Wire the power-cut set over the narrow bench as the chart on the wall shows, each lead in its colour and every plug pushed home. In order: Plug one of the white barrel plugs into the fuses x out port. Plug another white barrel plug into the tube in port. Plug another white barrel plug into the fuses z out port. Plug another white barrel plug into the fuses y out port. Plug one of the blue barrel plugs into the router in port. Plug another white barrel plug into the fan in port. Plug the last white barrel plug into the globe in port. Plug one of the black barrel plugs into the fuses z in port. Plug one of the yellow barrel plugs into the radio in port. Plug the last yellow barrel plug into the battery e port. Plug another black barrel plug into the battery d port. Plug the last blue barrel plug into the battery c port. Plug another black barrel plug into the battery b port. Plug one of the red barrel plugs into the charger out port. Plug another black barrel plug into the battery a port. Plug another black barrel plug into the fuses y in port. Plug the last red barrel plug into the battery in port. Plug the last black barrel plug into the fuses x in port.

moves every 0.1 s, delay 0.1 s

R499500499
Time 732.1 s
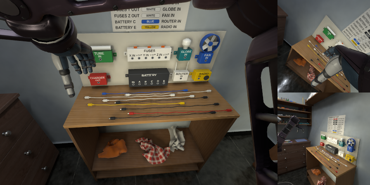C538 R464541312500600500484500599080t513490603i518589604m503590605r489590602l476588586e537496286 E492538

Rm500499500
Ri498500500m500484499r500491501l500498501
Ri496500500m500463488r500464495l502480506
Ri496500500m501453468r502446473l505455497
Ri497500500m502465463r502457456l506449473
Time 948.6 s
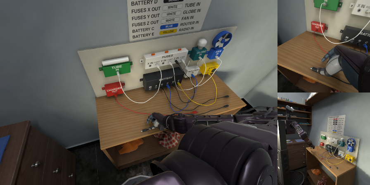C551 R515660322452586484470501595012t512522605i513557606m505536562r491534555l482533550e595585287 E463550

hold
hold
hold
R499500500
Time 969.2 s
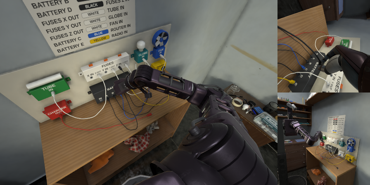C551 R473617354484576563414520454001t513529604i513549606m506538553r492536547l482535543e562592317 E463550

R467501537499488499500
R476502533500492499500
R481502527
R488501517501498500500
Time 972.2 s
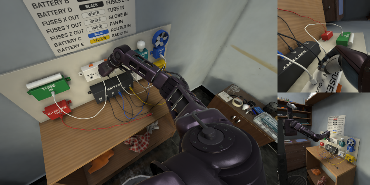C551 R456617377481577561417521448001t514529604i513549606m506537556r492535550l482535545e534589326 E463550

Rt500511496i502489496r500501498
Rt501519493i504481492r500500499
R500499501500499500500t503529486i506471484
R500499502500498500500t503533482i507468480r500500499
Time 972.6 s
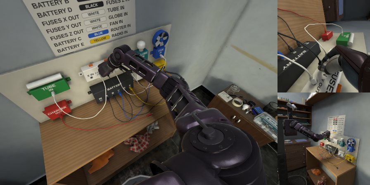C551 R456617377481577561417521447001t513529604i513548605m506537554r492536548l482535544e534589326 E463550

R499499504500496500500i507468480m500501499l500500499
R498499505499495499500
R497499506499495499500
R497499506500496500500
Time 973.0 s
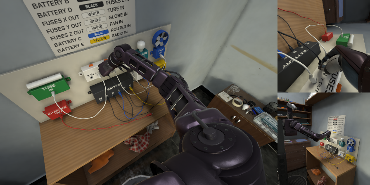C551 R456617378478578558421521443000t513531604i514548605m506538553r492536547l482535543e531587327 E463550

R497500507500498500500
R496500509
R496500510
R497500509
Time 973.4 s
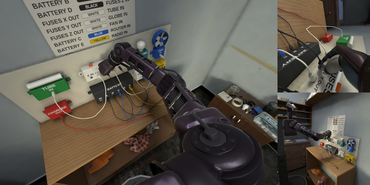C550 R455617380477579557423520440000t515531604i514549606m506538553r492536547l482535543e529586328 E463550

hold
Rt501530484i507466479m500500499l500501500
hold
hold
R498500503502503500500t500525488i506469483
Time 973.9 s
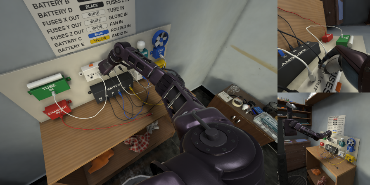C550 R455617381477579557423520440000t515532603i514549606m506538552r492536547l481535543e529586328 E463550

R499501499502506501500t499522490i505472486
R499501496502507501500t499520491i505474487
R500500495502506501500t499519492i504476489
R500500495t500519492i504477489
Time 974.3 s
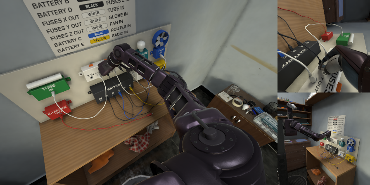C551 R456617378480577561418521447001t512530604i513549606m506538552r492536547l481535543e533588326 E463550

R500499496t500516494i503481492
Rt501510497i502488495r499501499
Rt501511496i501486494
Rt501514495i499485494
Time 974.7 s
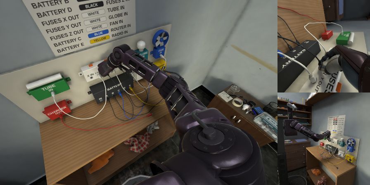C551 R456617378481577561417521447001t512529604i515548606m506538552r491536547l481536543e533589325 E463550

Rt503516494i501484493
Rt503518493i502482492
Rt504515495i502484494
Rt502509497i501490496
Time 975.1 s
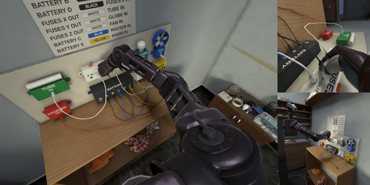C551 R456617378481577561418521447001t511529604i513548606m506538552r491537547l481536543e533589325 E463550

R500499498t500502500i501498500
Rt500498500i501502500
R500499499t500496500i500504500
R502496496500501500500t500493499i500508499m500500501r500499501l500500501
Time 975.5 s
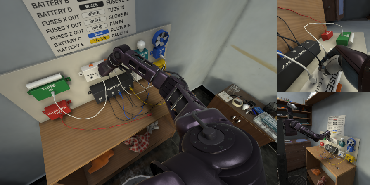C551 R456617378481577561418521447006t511526604i514551606m506538552r491537547l481536543e533589326 E463550

R507489487t501494500i499507500m500499505r501497503l501498504
R516484475501505501500t501497500i499504500m500498506r500499504l500499503
R530485465501512502500m500499506r500498504l501498504
R541491458501520503500m499500505r500500505l500500502
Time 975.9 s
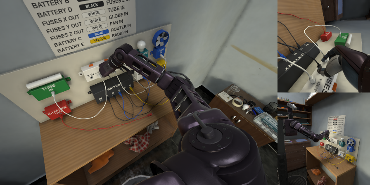C551 R462613370485576563413520454012t512522604i513557606m506536558r491534551l481534546e544590324 E463550

R547497456501525503500
R546500457501526503500l500500501e550505476
R542501462501523503500m500500501r500500502l500500501
R536501468501519502500m500500501
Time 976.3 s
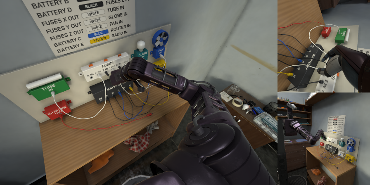C551 R481612354502575566402516485012t512522604i513557606m505537561r492534555l481534548e564591316 E463550

R529501476501513501500l501500501
R520501483500508500500
R510501491500504500500
Rl500499501
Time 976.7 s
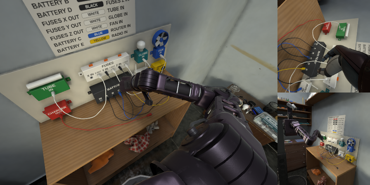C551 R491612347510574566401515499012t512522604i513557606m505537562r492534556l482534549e572590312 E463550

hold
R499500499
R500501499
R506508498500502500500
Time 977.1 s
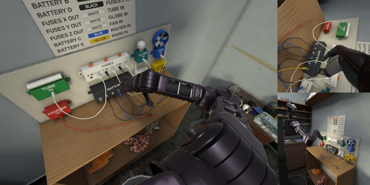C551 R491613347510574566401515499012t512522604i513557606m505537562r492534556l482533550e573590311 E463550

R514517498500504500500
R522527496501512501500
R526532496501520502500
R525533496502526503500
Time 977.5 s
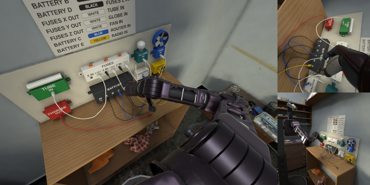C551 R499622347519574564402513514012t512522604i513557606m505537562r492534556l482533550e578592305 E463550

R522530497502528503500
R519529497502528503500
R518530498502528503500
R516531498502529503500
